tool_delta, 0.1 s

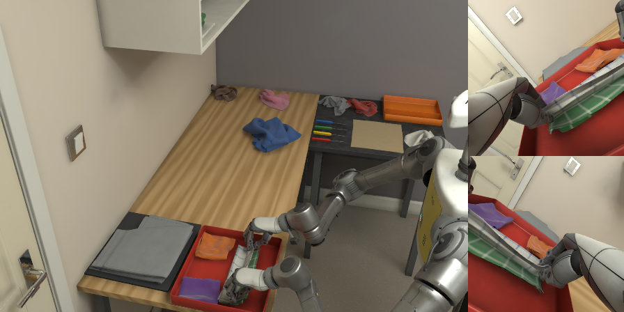R 66 1157 1259, -33 94 8, -91 -34 23, 0, tips 18 46 133, 29 57 137, 7 57 136, -11 51 131. L 11 1156 1039, -33 94 9, 91 34 -23, 0, tips 18 -46 135, 18 -61 137, 6 -59 135, -11 -51 131. Base. Camera 1195, 0 53 85, 100 0 0

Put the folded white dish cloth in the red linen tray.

R499500500501500500500t502522489i492482492m499491495r500501500 L500500500499500499500t503472488i504521492m500508496r500499500 B500500500
